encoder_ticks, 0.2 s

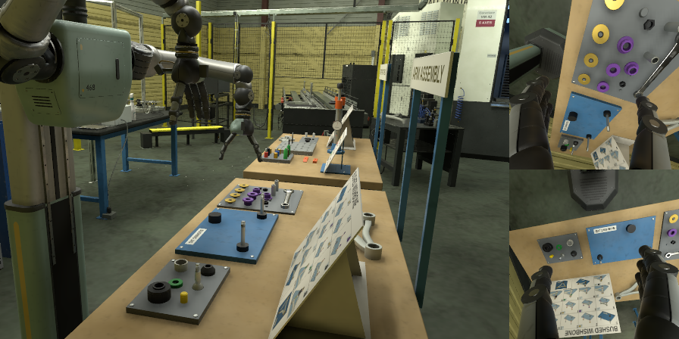R joints 131 17 -104 116 -71 34 100, 411 -22 371, 0 0 -100, 0 100 0, 126, tips 0 -75 145, 23 74 147, 0 74 147, -23 74 147. L joints 65 90 -73 112 -76 8 -46, 391 454 164, 4 -21 -98, 93 37 -4, 126, tips 0 76 145, 23 -74 147, 0 -74 147, -23 -74 147. Torso joints 854. Base. Camera 908 -986 499, -29 92 -24, 95 31 3
3536,2237,865,3365,1244,2438,3187,126,0,-75,145,23,74,147,0,74,147,-23,74,147,2790,3072,1220,3321,1182,2134,1523,126,0,76,145,23,-74,147,0,-74,147,-23,-74,147,854,0,0,2048

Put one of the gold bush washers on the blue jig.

3538,2237,864,3365,1245,2439,3188,126,0,-75,145,23,74,147,0,74,147,-23,74,147,2964,3021,1031,3303,1171,2094,1641,126,0,76,145,23,-74,147,0,-74,147,-23,-74,147,853,0,0,2048
